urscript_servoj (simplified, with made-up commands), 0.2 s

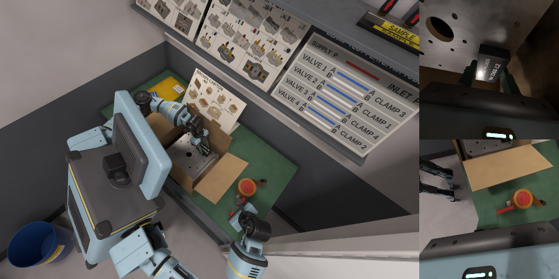R joints 130 75 -78 107 -56 88 118, 439 -321 1137, 12 54 -84, 97 13 22, 0. L joints 115 32 -90 94 -85 65 -13, 553 54 958, 12 -42 -90, 96 27 1, 49. Torso joints 414. Base. Camera 172 -348 2038, 36 35 -87, 82 -56 11
right: servoj([2.2771, 1.3140, -1.3590, 1.8672, -0.9771, 1.5410, 2.0579])
right: rq_move(255)
left: servoj([2.0158, 0.5506, -1.5649, 1.6475, -1.4886, 1.1324, -0.2184])
left: rq_move(141)
set_torso([0.414])
set_base([0.000, 0.000, 0.0000])

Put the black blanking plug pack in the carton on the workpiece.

left: servoj([2.0123, 0.5519, -1.5671, 1.6503, -1.4935, 1.1276, -0.2171])
left: rq_move(115)
set_base([0.000, 0.000, 0.0001])
